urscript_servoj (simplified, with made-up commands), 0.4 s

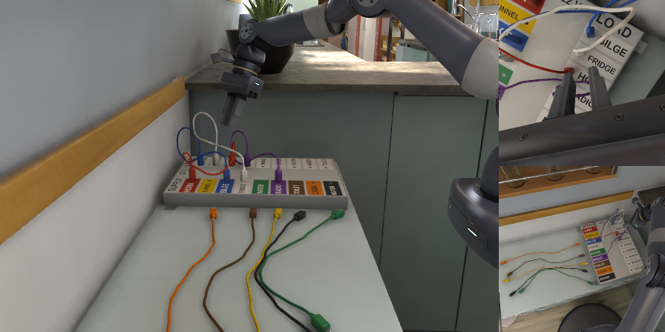R joints 37 64 37 24 76 -87, 633 -329 137, 30 26 -92, 70 -71 2, 19. Torso joints 382. Base. Camera 514 871 383, 5 -96 -29, -100 -6 0
servoj([0.6542, 1.1112, 0.6493, 0.4149, 1.3214, -1.5258])
rq_move(210)
set_torso([0.382])
set_base([0.000, 0.000, 0.0000])

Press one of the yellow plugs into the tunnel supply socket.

servoj([0.5980, 0.8680, 0.7921, 0.2607, 1.3178, -1.5232])
rq_move(202)
set_base([0.000, 0.000, -0.0001])
